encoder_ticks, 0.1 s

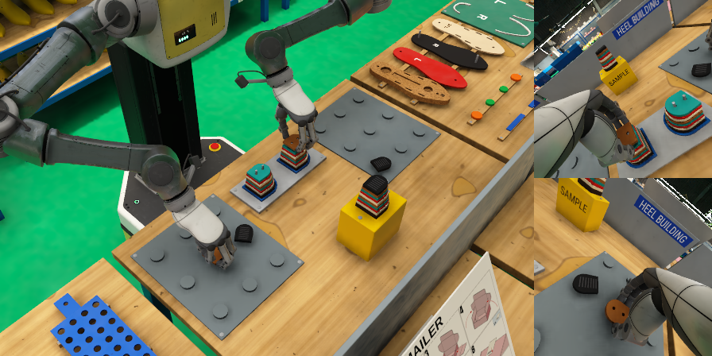R joints 39 85 -55 121 48 -51 58, 605 -401 824, 0 0 -100, 100 6 0, 36, tips 14 24 134, 26 76 135, 7 76 135, -11 44 66. L joints 89 30 -85 124 51 -93 114, 542 -73 889, 0 0 -100, -100 1 0, 36, tips 14 -24 134, 26 -76 135, 7 -77 136, -11 -46 60. Torso joints 605. Base. Camera 1171 -839 1837, -46 49 -74, 73 68 0
2496,3010,1425,3427,2595,1466,2709,36,14,24,134,26,76,135,7,76,135,-11,44,66,3061,2388,1084,3458,2634,988,3342,36,14,-24,134,26,-76,135,7,-77,136,-11,-46,60,605,0,0,2048

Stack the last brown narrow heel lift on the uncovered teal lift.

2496,3010,1425,3427,2595,1466,2709,21,15,43,129,25,65,133,7,67,132,-11,45,63,3056,2386,1079,3455,2627,990,3343,22,14,-30,133,26,-73,134,7,-74,135,-11,-46,60,605,0,0,2048
